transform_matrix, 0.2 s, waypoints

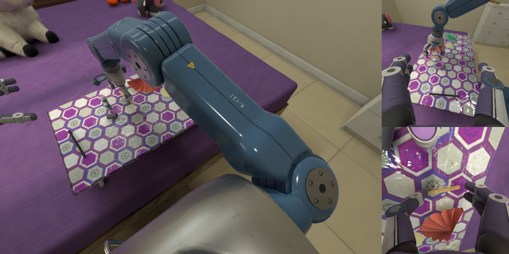R 722 -104 207, 20 2 -98, 97 14 20, 72, tips 0 -44 146, 12 45 146, -12 45 147. L 607 141 417, 14 -91 -38, -99 -16 1, 126, tips 0 75 145, 12 -74 147, -12 -74 147. Camera 130 -41 733, 43 -32 -84, -58 -81 1
right matrix: -0.141 0.969 0.203 0.722 0.990 0.140 0.023 -0.104 -0.006 0.204 -0.979 0.207; gripper: 0.072; thumb: 0.000 -0.044 0.146; index: 0.012 0.045 0.146; middle: -0.012 0.045 0.147
left matrix: 0.071 -0.987 0.143 0.607 -0.372 -0.159 -0.914 0.141 0.925 0.012 -0.379 0.417; gripper: 0.126; thumb: 0.000 0.075 0.145; index: 0.012 -0.074 0.147; middle: -0.012 -0.074 0.147

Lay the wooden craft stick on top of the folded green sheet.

right matrix: -0.140 0.969 0.203 0.714 0.990 0.138 0.025 -0.102 -0.004 0.205 -0.979 0.204; gripper: 0.075; thumb: 0.000 -0.047 0.146; index: 0.012 0.045 0.147
left matrix: 0.072 -0.987 0.142 0.608 -0.371 -0.159 -0.915 0.140 0.926 0.013 -0.378 0.417
